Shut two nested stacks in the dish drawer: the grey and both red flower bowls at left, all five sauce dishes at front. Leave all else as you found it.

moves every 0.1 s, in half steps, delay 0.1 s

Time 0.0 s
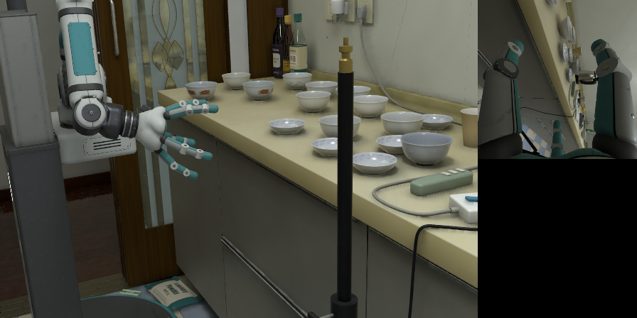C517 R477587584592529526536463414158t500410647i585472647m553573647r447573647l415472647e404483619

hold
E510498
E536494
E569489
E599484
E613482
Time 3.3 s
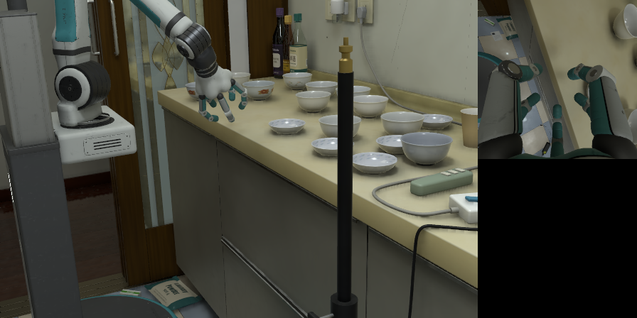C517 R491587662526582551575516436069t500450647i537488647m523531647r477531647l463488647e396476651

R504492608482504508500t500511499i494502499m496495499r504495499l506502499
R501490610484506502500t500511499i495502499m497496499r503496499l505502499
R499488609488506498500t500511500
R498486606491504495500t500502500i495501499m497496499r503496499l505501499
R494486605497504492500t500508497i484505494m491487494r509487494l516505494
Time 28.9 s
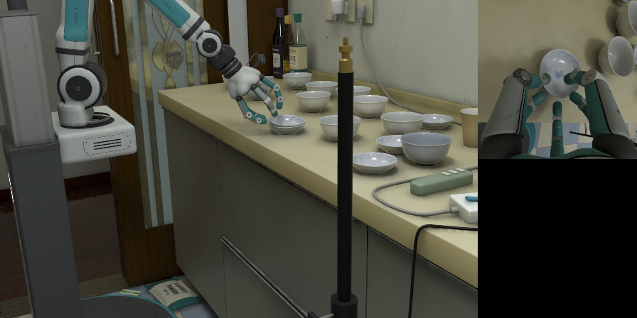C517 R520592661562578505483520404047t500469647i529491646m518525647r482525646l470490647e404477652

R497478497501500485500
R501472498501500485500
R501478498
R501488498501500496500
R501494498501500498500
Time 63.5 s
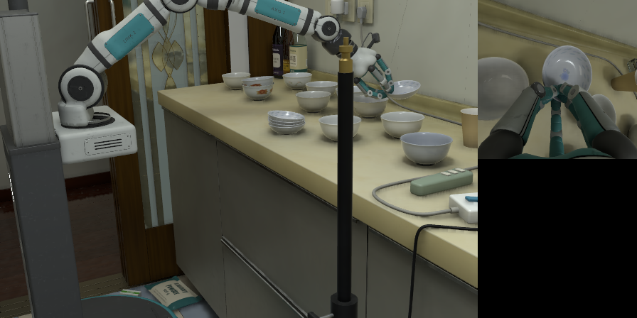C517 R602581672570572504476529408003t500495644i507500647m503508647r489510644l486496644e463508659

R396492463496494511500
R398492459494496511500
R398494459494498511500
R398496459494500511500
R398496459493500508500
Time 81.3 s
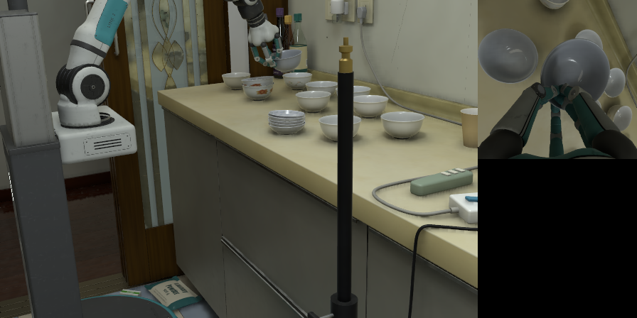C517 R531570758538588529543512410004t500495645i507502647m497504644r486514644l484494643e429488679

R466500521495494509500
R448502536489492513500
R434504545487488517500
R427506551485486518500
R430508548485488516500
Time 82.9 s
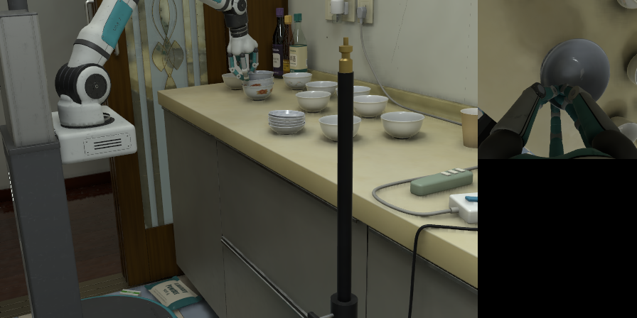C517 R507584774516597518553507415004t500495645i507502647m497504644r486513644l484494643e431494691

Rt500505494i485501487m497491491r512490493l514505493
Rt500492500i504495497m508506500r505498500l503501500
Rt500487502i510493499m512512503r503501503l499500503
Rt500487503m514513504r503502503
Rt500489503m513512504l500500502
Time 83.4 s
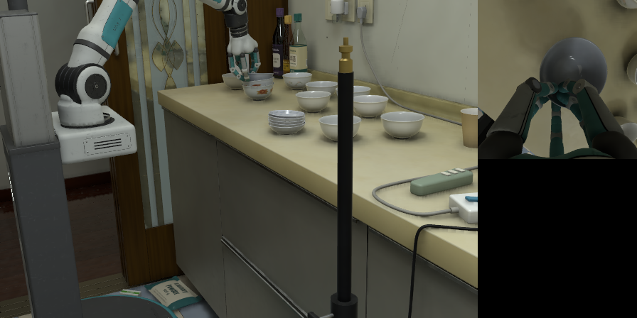C517 R507584774516597518553507415014t500486645i514497646m505510644r487514646l482494646e431494691

R500498496501500498500t500490502i504498501m510510502r503503501l499500500
R500498494505500493500t500488502i506497501m509511502r501506501l495498500
R498496493509502493500t500485501i508497500m508513500r498510500l491497499
R498494493512502492500t500483500i510497500m507513499r496514499l489496499
R498494493510502491500t500487500m501504500r495513499l493498500
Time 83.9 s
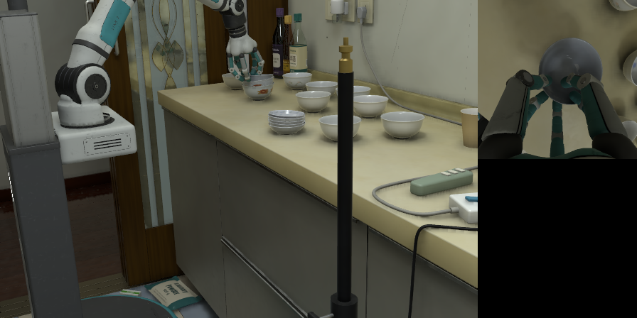C517 R508583773520596522552508415042t500470647i523493646m520525647r486521647l475492647e429492689

R498494493509502493500t500492500m498499501r496504500l497499500
R498492493509502493500t500498499i499500499m498499500r500496499l502501499
R499492491509504493500t500512496i487504494m492490495r508485494l514504494
R499492491510504491500t500523492i476508487m486481488r516476487l525508487
R500494494510502491500t500526489i472509482m483476483r518475482l529509482
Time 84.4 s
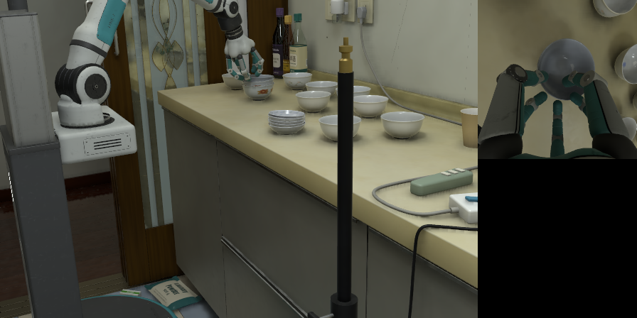C517 R508582772528592529551512415041t500467644i522493643m516523644r487519644l478493644e426488684

R498490493510502491500t500492504i512496506m504506505r492510505l488496505
R495484492512500492500t500487507i522493511r486517510
R495474492512500490500t500488507
R496462494511500489500m504506502
R497464497507500492500m502502500
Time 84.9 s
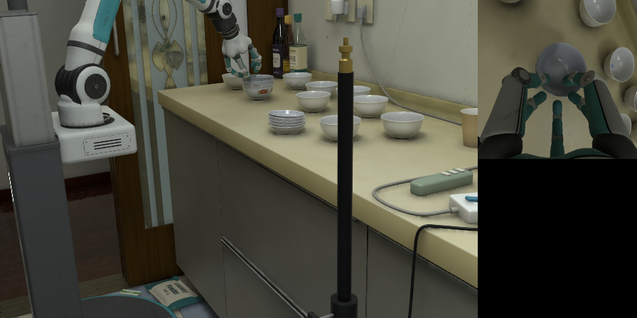C517 R508578771536585538551516416044t500468646i527491646m517524647r483523646l472491646e421485679

R499480497506500496500
R501492498
hold
hold
hold
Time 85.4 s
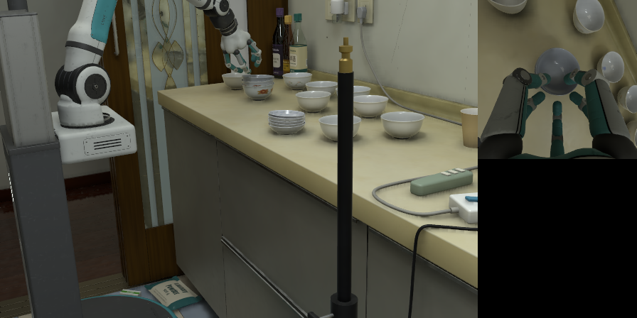C517 R508574771538583541552518416046t500469647i529491646m518525646r482525646l471490647e419483677

R500498500
R507502509
R513506516
R512512513
R504514506
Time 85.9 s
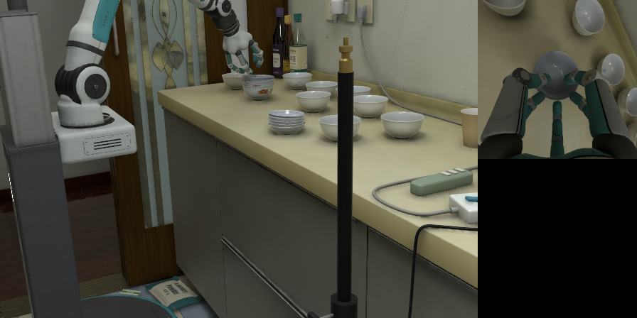C517 R510575774538583541551517416046t500469647i529491646m518525646r482525646l471490647e420484679

R500514500
R499514497
hold
hold
R501500498
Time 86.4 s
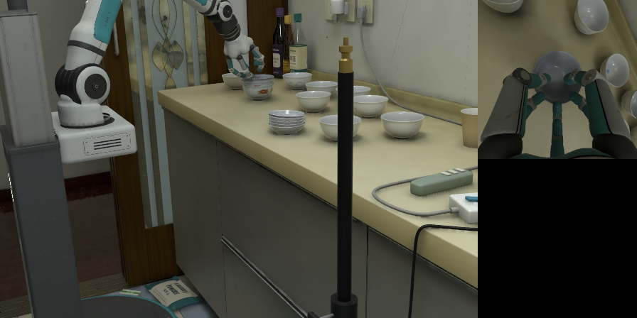C517 R510579775538583541552518416046t500469647i529491646m518525646r482525646l471490647e422486681

hold
R499494497
R499474497
R497452497501500496500
R492430493511498489500
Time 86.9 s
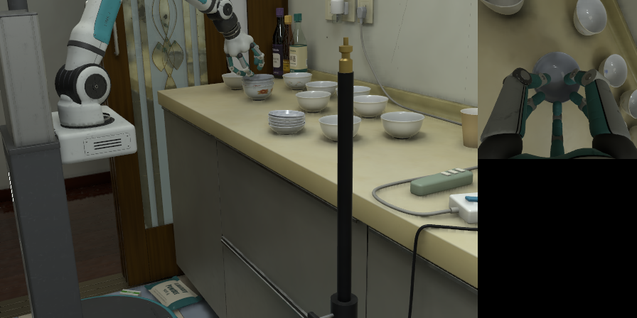C517 R510576775538583541552517416046t500469647i529491646m518525646r482525646l471490647e422485680

R488418487516498485500
R489424485517500483500
R492444488516502487500
R497468492509500493500
R500484496503500497500
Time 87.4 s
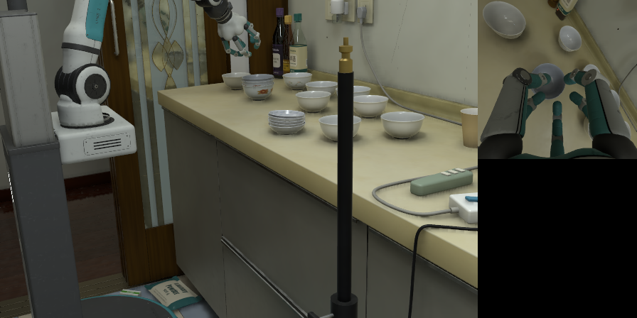C517 R508558773548571551554522419046t500469647i529491646m518525646r482525646l471490647e413480671

hold
hold
hold
E495500
E480501
E456502
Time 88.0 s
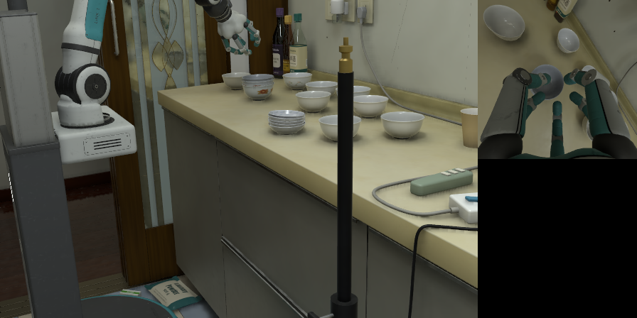C517 R508557773548571551554522419046t500469647i529491646m518525646r482525646l471490647e412480670

E429503
E402505
E377506
E357507
E341508
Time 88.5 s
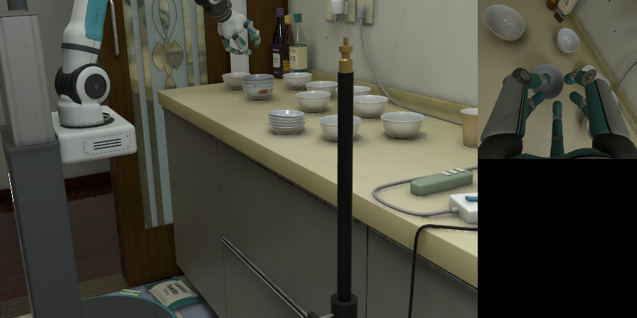C517 R508557773548571551554522419046t500469647i529491646m518525646r482525646l471490647e412480670

E331508
E326509
E327509
E334508
E347507
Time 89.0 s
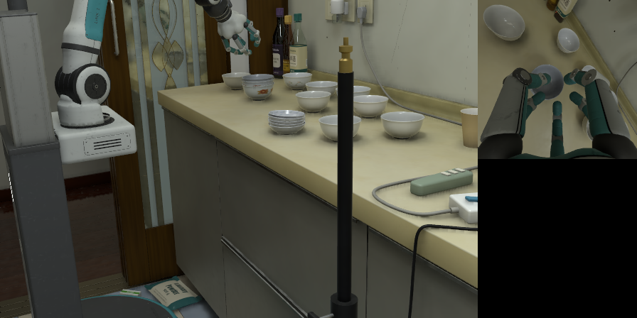C517 R508557773548571551554522419046t500469647i529491646m518525646r482525646l471490647e412480670

E365506
E387506
E413505
E442503
hold
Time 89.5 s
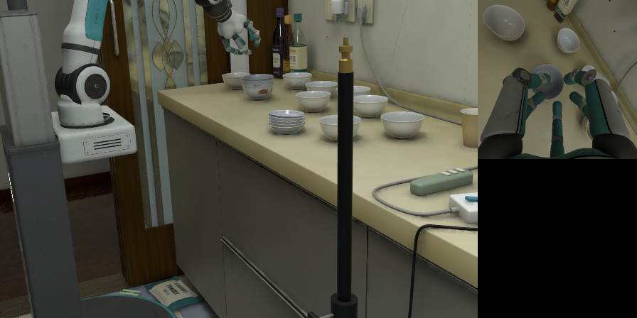C517 R508557773548571551554522419046t500469647i529491646m518525646r482525646l471490647e412480670

hold
hold
hold
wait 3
B499499500
B495496500
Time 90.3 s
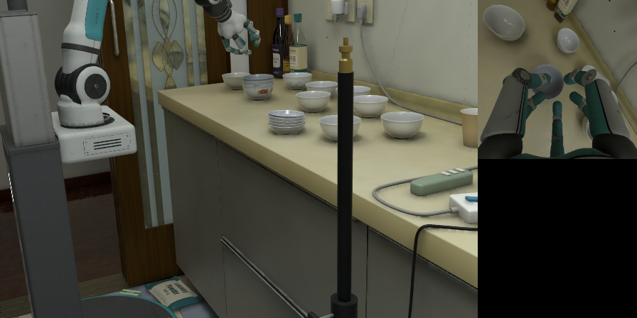C517 R508557773548571551554522419046t500469647i529491646m518525646r482525646l471490647e412480670

B489491500
B483485499
B477480499
B472475499
B467471499
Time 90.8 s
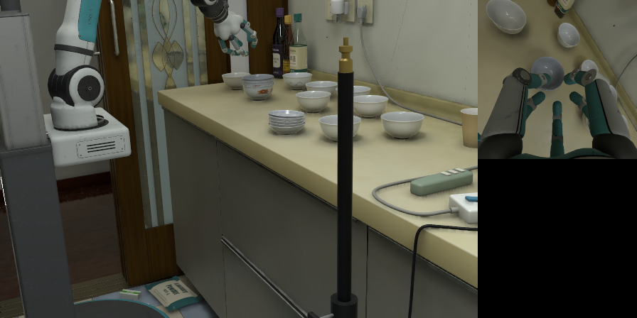C517 R505557764548571551554522419046t500469647i529491646m518525646r482525646l471490647e408480661

B462467499
B458464499
B454460499
B451458498
B449456498
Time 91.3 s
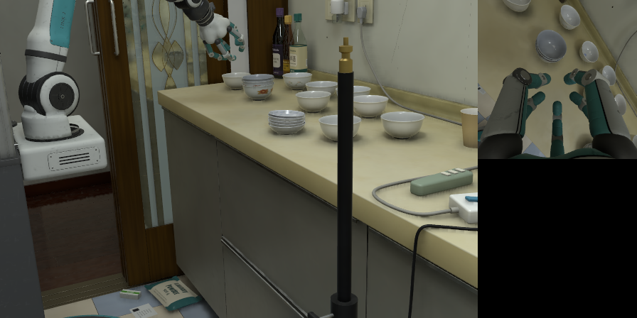C517 R494557738549571551554522419046t500469647i529491646m518525646r482525646l471490647e397480636

B448454498
B447453499
B446453498
B446453498
B447454498
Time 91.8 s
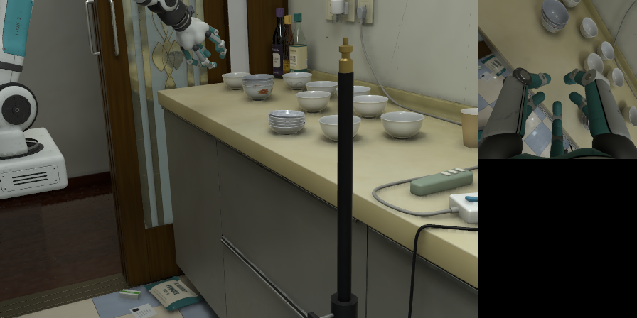C517 R479557703549571551553522418046t500469647i529491646m518525646r482525646l471490647e381480601

B449456499
B451458499
B454460499
B458463498
B462467498
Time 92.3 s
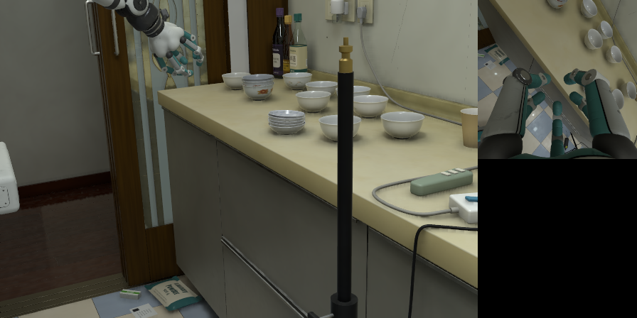C517 R464557669549571551553522418046t500469647i529491646m518525646r482525646l471490647e366480568

B467471499
B472475499
B477479499
B482485500
B488490500
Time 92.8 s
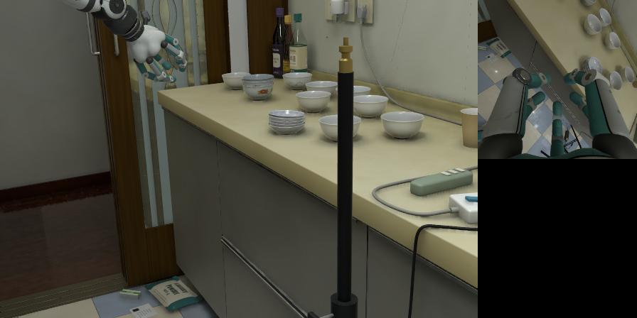C517 R455557648550571550552522418046t500469647i529491646m518525646r482525646l471490647e357480547

B494495500
hold
hold
hold
hold
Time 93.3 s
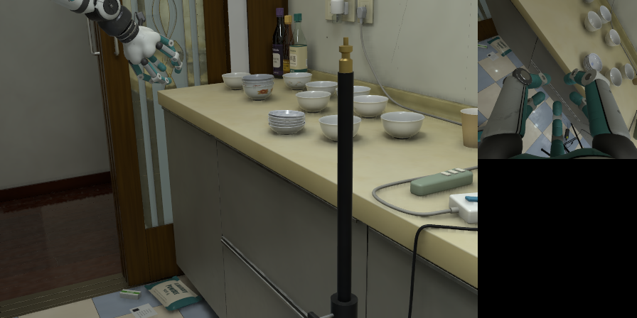C517 R454557644550571550552522418046t500469647i529491646m518525646r482525646l471490647e355480544

hold
E503500
E515499
E536498
E563496
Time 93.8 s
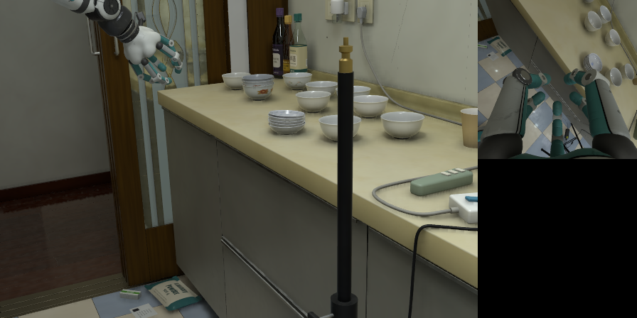C517 R454557644550571550552522418046t500469647i529491646m518525646r482525646l471490647e355480543

E590494
E616492
E637491
E655490
E666489
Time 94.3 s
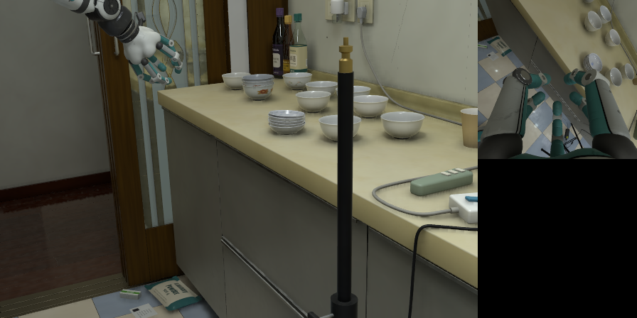C517 R454557644550571550552522418046t500469647i529491646m518525646r482525646l471490647e355480543

E673488
E674488
E668489
E657490
E641491
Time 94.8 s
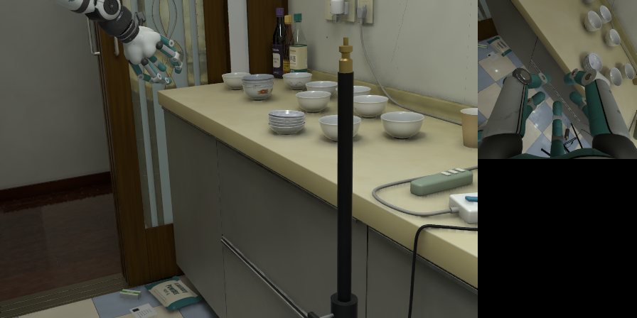C517 R454557644550571550552522418046t500469647i529491646m518525646r482525646l471490647e355480543

E620492
E595494
E567496
E539497
hold
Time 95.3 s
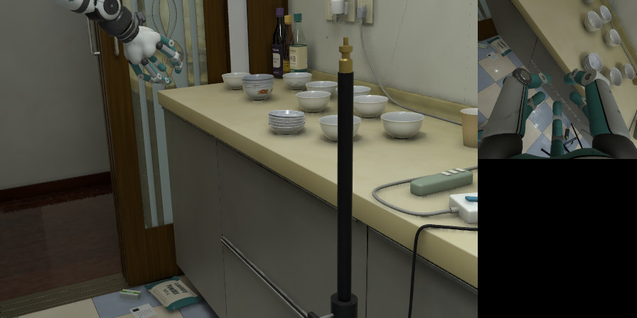C517 R454557644550571550552522418046t500469647i529491646m518525646r482525646l471490647e355480543

R499498497
hold
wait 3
Ri501500501m500501500r499501500l499500500
Rt500490503i515495504m506508503r494508503l485495504
Rt500472505i544486504m517523505r483523505l456486503
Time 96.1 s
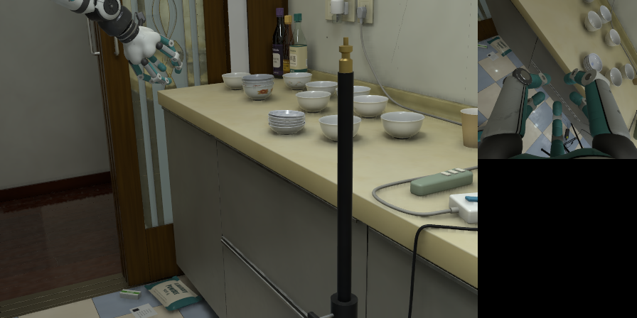C517 R454557644550571550552522418047t500468647i530490647m518525647r481525647l470490647e355480543

Rt500454503i567478491m525535503r472538503l433478492
Rt500453497i561480483m526536498r472539497l439480484
Rt500470495i536488485m519527495l464488484
Rt500485495i521493486m511516495r491513495l483495489
Rt500495498i512496491l491497493
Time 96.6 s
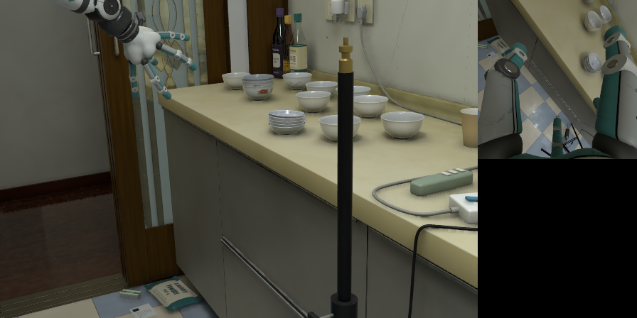C517 R454557644550571550552522418156t500413648i604466637m549568648r449569648l397466638e355480543

Ri505498495l491497493
Ri504499496m501501500
Ri502499498
R501500498t500505500m499497500r502498500
R505512504506504500500t500509500m496494500r504495500
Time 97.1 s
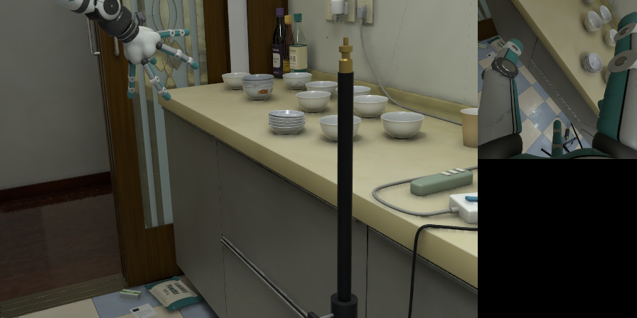C517 R454557644550571550552522418158t500410646i613463629m553573647r447572646l389464631e355480543

R509526510515508499500t500511500m495492500r505493500
R515542516522512499500t500511500m494492500r506492500
R520550522526516499500t500508500m494492500r506492500
R521558524530518500500t500506500m494492500r506491500
R519560524533516501500t500505500m494491500r506491500
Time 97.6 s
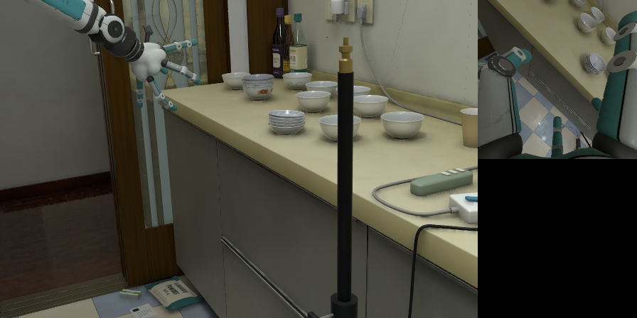C517 R458568649555562556544536418134t500426647i613463629m544561647r456561647l389464631e359482548

R520560520533516501500t500505500m493491500r506491500
R519558519533514501500t500506500m493491500r507491500
R517556519533512501500t500507500m493491500r507491500
R515556518533512501500t500508500m493491500r507491500
R515556518535512504500t500508500m493491500r507490500
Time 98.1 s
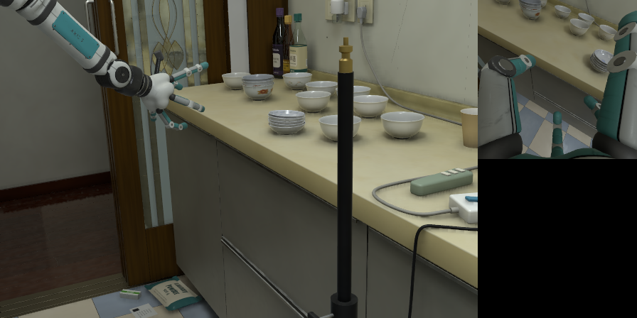C517 R463583656562544565532561428106t500435647i613463629m534547647r466547647l389464631e369489558

R514558520535510504500t500508500m493491500r507490500
R514560520535508504500t500508500m493490497r507490497
R513562522535508504500t500509500m493490493r507490493
R515562524535506502500t500510500m493491490r507491490
R515566524535506502500t500510499m497496494r503496494
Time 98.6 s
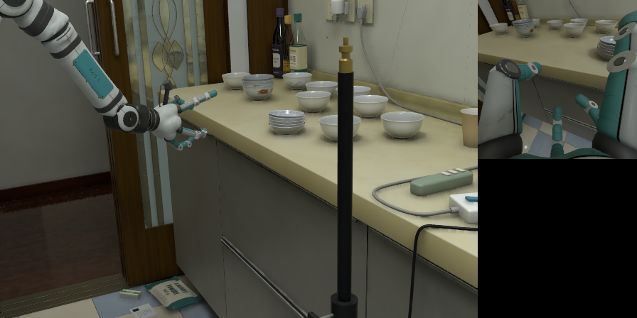C517 R468600663567525570523583449072t500448647i613463629m523532642r477532642l389464631e381502571

R516566527537506505500t500511495m498496494r502497494
R518564528537506505500t500511491m498497496r502498496
R518556526534510499500t500511488
R520546522533514497500t500507497i499501501m498497498r502497498l499500499
R520534520531518496500t500506500i496502504m495494496r504493496l501501501
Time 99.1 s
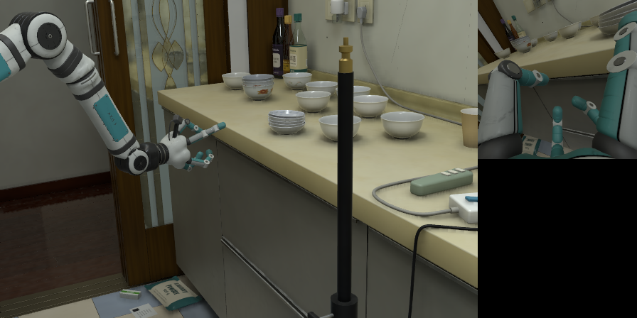C517 R473616670572503570519595477051t500466636i613463629m519527634r481527634l389464631e391526585

R522524516529520496500t500498500i501500500m500500499r500500499l498500498
R522516514527522495500t500501496m500501500r499501500
R524512511527524495500t500499497m502503501r498503501
R521510512527522495500r499502501
R518510509525520494500t500500499
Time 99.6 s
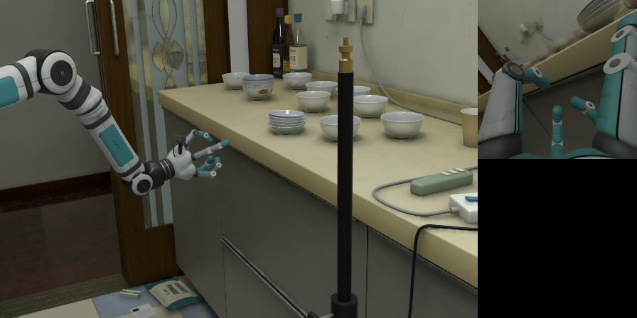C517 R480622674583483553520598499048t500468634i612464630m518525633r481526633l390465632e391547594

R514506507520516497500t500500499
R509502503513512498500
R506500502509506499500
hold
hold
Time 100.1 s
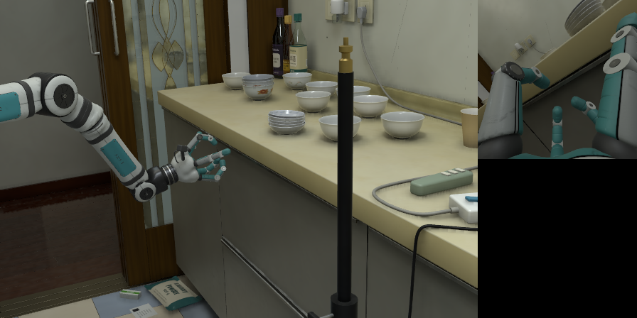C517 R483624676588474540523597511049t500468633i612464630m519526633r481526633l390465632e390561598

hold
R499496497
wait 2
R500496500
hold
R499496497
hold
